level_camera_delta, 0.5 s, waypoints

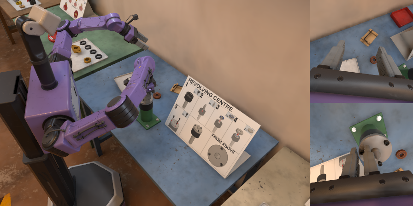R -52 899 915, 0 100 0, -44 0 90, 15. L -61 782 1237, 76 65 4, 6 0 -100, 68. Base. Camera 1883, -1 71 70, 100 1 0

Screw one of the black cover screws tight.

R500506500500500500485 B500500500
